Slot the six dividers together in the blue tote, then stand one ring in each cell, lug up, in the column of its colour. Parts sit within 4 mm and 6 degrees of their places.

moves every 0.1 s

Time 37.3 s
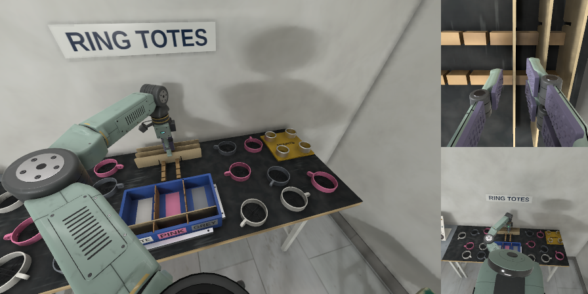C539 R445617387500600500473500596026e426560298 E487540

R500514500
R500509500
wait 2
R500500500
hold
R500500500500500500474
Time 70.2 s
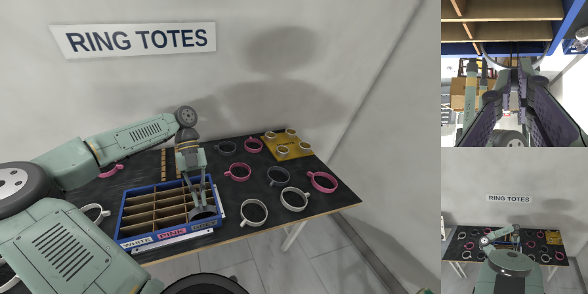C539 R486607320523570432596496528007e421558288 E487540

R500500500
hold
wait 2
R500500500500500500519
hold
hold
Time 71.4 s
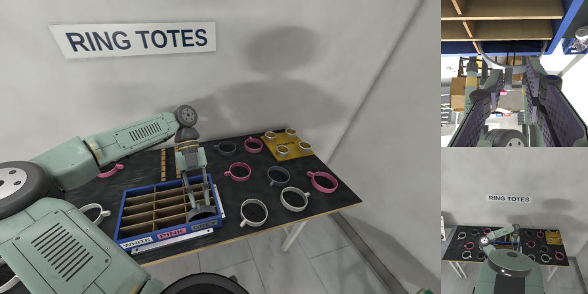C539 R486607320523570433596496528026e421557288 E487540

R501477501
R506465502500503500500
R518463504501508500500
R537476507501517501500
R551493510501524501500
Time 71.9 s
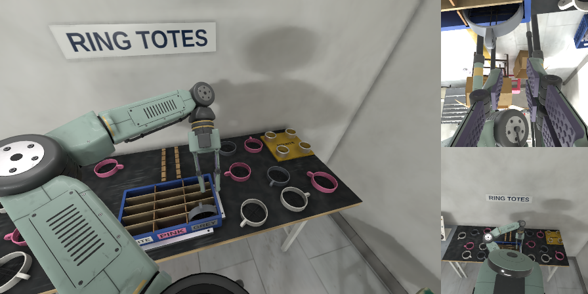C539 R497592323510572431599497511026e428550295 E487540

R558506512502526500500
R558513512502526500500
R557516511502526500500
R558517512502526500500e569503543
R559517512503527499500e573494533
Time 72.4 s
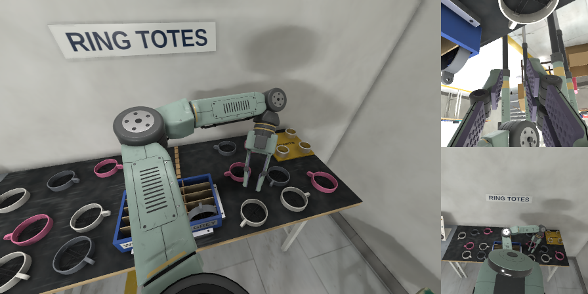C539 R528599330476573437592498462026e459552324 E487540

R557516512503526499500e575489523
R557516512503526499500e576490515
R558517514503527498500e579491508
R557517514503526498500e576493500
R558517513503526498500e577495493
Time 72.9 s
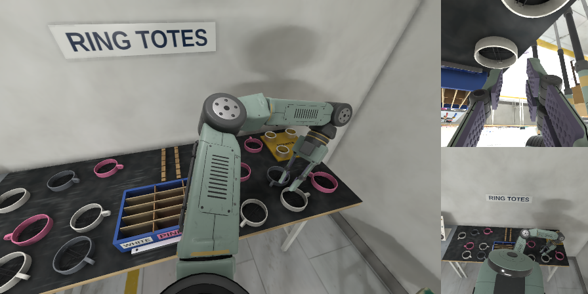C539 R559607337451576458563499423026e502548332 E487540

R557518513503526498500e574500488
R552519513503524498500e564507486
R546520511502521498500e554513487
R535521509502516498500e539515490
R521519507501510498500
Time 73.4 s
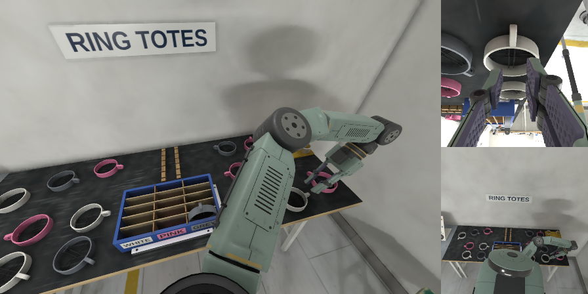C539 R583617342441578480531500405026e534553326 E487540

R509514504501505499500
R502507502
hold
hold
hold
R499506501
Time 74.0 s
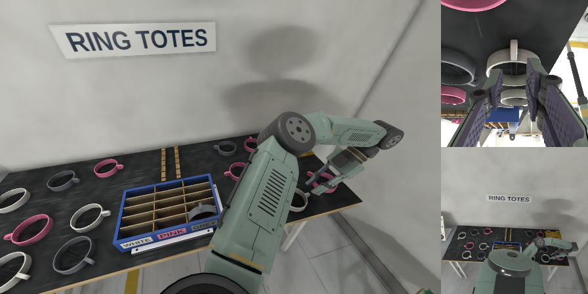C539 R585620343441579482529500404026e537555325 E487540

R499511500
R499516500
R499517500
R499515500
R499510500
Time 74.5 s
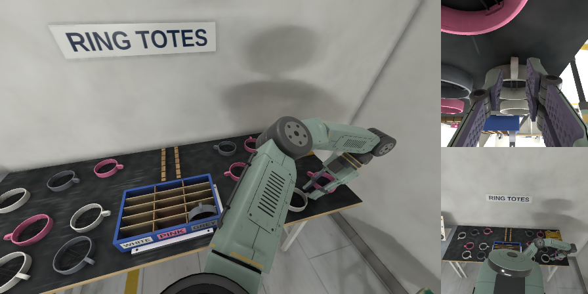C539 R584627343441579482529500404026e537559326 E487540

R500505501
hold
R500500500
hold
R500499500500500499474
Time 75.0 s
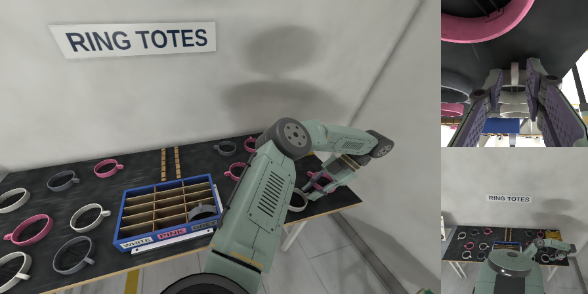C539 R584629343441579482529500404026e537559327 E487540

hold
R500500500500500500500
hold
hold
hold
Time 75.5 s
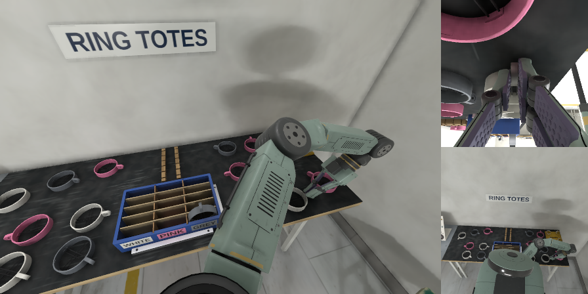C539 R584629343441579482529500404008e536559327 E487540

hold
hold
R500498500
R500491500
R498481500500501499500
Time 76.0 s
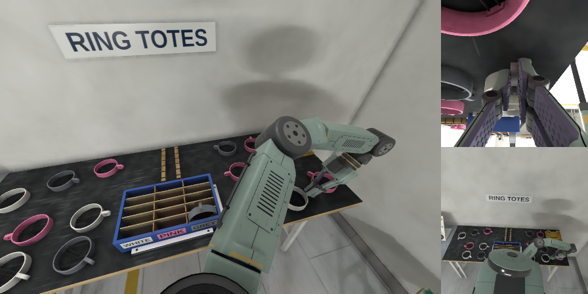C539 R584626343441579483528500404007e536558326 E487540

R490469496501504496500
R480461492502508493500
R471457489502513489500
R464459486501515486500e433456498
R460461483501517484500e422477502
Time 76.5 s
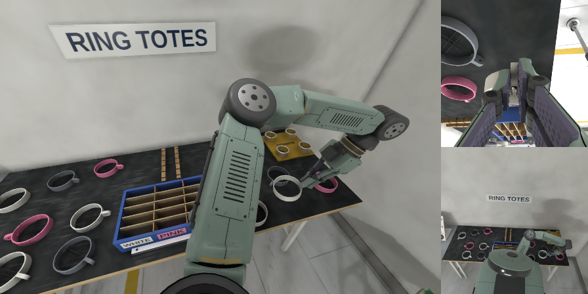C539 R572608339453588496511501401007e514538326 E487540

R457460482500518483500e415492502
R456463483499518483500e417507500
R454466482498520482500e415513493
R451470480496521481500
R450473479494521481500e417522476
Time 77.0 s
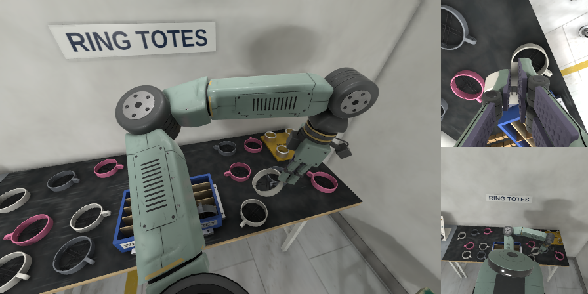C539 R546587327491599506471503404007e467541323 E487540

R449477478492522481500e421533472
R448481478490522482500e425533462
R447486477489523482500e431530452
R446490476487523482500e438529445
R446495476485523483500e449532447
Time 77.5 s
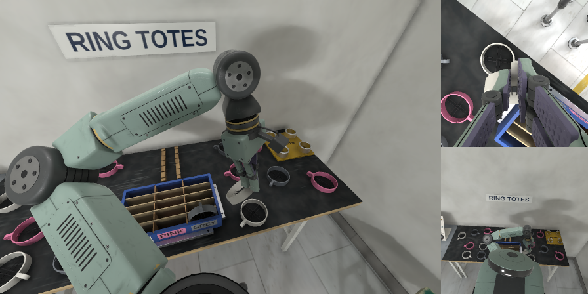C539 R518579314524596485436504423007e428557299 E487540

R447500477484523484500e460527448
R446505476483523485500e469520449
R447508476482522487500e477514455
R448511477482522489500e485504462
R449513478482522491500e490495467
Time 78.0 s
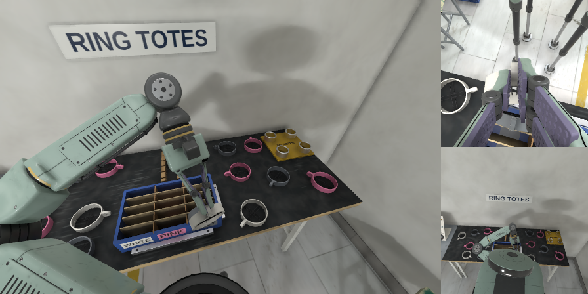C539 R490583301533577446412505453007e413567274 E487540

R454514480483519493500e496473468
R462512484485516495500e506444471
R471509488489512497500e512440479
R482506492494507498500e513457489
R491503496e508477495
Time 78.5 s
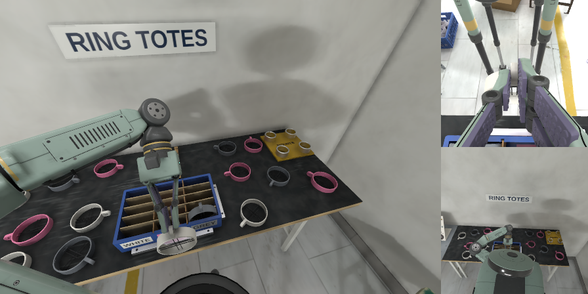C539 R474588294524561425404504473007e416545261 E487540

R497501499e503493499
R499500500500501500500
hold
hold
B503505500
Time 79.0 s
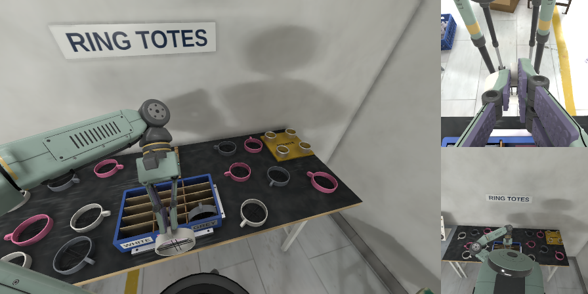C539 R474588294524561425404505474007e416544261 E487540

B509513500
B515521500
B520528500
R500500501 B523534500
B525537500
